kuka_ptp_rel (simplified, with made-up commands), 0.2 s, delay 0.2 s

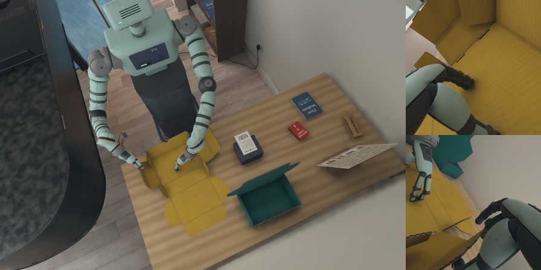R joints 26 34 1 108 69 -75 10, 561 -252 124, 33 13 -93, 81 47 36, 40, tips 13 3 96, 13 74 96, 5 37 62. L joints 78 14 -69 39 118 -56 -36, 600 -49 13, 1 -2 -100, -23 97 -2, 80, tips 13 6 104, 17 -86 105, 3 -86 105. Torso joints 221. Base. Camera 1027 40 1250, -40 5 -92, 36 93 -11

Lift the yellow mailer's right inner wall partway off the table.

R: PTP_REL {A1 1.96, A2 -1.05, A3 -1.72, A4 0.05, A5 -0.41, A6 -0.82, A7 0.70}
R: GRIP(49.3)
R: SET_thumb({thumb_x -0.7, thumb_y 0.0, thumb_z 1.8})
R: SET_index({index_x -0.1, index_y 1.8, index_z 2.1})
L: PTP_REL {A1 0.25, A2 0.25, A3 -0.61, A4 0.42, A5 0.38, A6 0.26, A7 0.21}
L: GRIP(77.4)
